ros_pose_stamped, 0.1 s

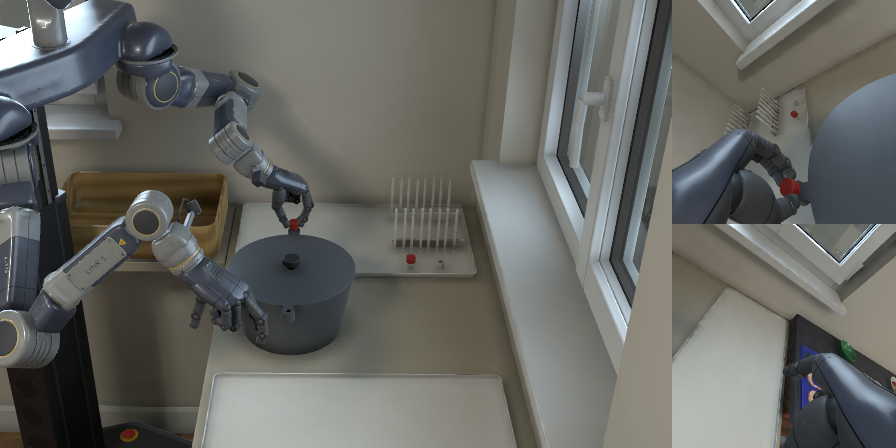R 503 -197 256, 0 0 -100, 98 17 0, 96, tips 15 -13 123, 24 106 124, 6 106 125, -10 40 66, -21 39 60. L 368 292 167, 5 4 -100, -70 -71 -6, 13, tips 15 -32 124, 24 -60 125, 7 -60 126, -10 -43 56, -22 -42 51. Base. Camera 1192 -1251 1206, -36 78 -51, 90 43 1
right_pose: {position: {x: 0.5033, y: -0.1969, z: 0.2564}, orientation: {x: 0.642, y: 0.766, z: 0.000, w: 0.001}}
right_gripper: {position: 0.0960}
right_thumb: {thumb_x: 0.0150, thumb_y: -0.0125, thumb_z: 0.1226}
right_index: {index_x: 0.0237, index_y: 0.1057, index_z: 0.1243}
right_middle: {middle_x: 0.0063, middle_y: 0.1061, middle_z: 0.1253}
right_ring: {ring_x: -0.0098, ring_y: 0.0404, ring_z: 0.0657}
right_little: {little_x: -0.0212, little_y: 0.0392, little_z: 0.0597}
left_pose: {position: {x: 0.3680, y: 0.2921, z: 0.1671}, orientation: {x: -0.924, y: 0.381, z: -0.013, w: 0.028}}
left_gripper: {position: 0.0133}
left_thumb: {thumb_x: 0.0149, thumb_y: -0.0320, thumb_z: 0.1241}
left_index: {index_x: 0.0239, index_y: -0.0601, index_z: 0.1251}
left_middle: {middle_x: 0.0071, middle_y: -0.0604, middle_z: 0.1257}
left_ring: {ring_x: -0.0104, ring_y: -0.0429, ring_z: 0.0557}
left_little: {little_x: -0.0218, little_y: -0.0420, little_z: 0.0509}
base: {forward: 0.0000, left: 0.0000, turn_left: 0.000}

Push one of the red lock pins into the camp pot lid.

right_pose: {position: {x: 0.5035, y: -0.1968, z: 0.2563}, orientation: {x: 0.642, y: 0.766, z: 0.000, w: 0.001}}
right_thumb: {thumb_x: 0.0150, thumb_y: -0.0126, thumb_z: 0.1226}
right_index: {index_x: 0.0236, index_y: 0.1059, index_z: 0.1246}
right_middle: {middle_x: 0.0062, middle_y: 0.1063, middle_z: 0.1252}
right_ring: {ring_x: -0.0099, ring_y: 0.0405, ring_z: 0.0656}
right_little: {little_x: -0.0209, little_y: 0.0393, little_z: 0.0597}
left_pose: {position: {x: 0.3681, y: 0.2926, z: 0.1655}, orientation: {x: -0.924, y: 0.381, z: -0.014, w: 0.029}}
left_gripper: {position: 0.0000}
left_thumb: {thumb_x: 0.0168, thumb_y: -0.0566, thumb_z: 0.1151}
left_index: {index_x: 0.0221, index_y: -0.0509, index_z: 0.1220}
left_middle: {middle_x: 0.0058, middle_y: -0.0462, middle_z: 0.1194}
left_ring: {ring_x: -0.0106, ring_y: -0.0433, ring_z: 0.0555}
left_little: {little_x: -0.0212, little_y: -0.0416, little_z: 0.0511}
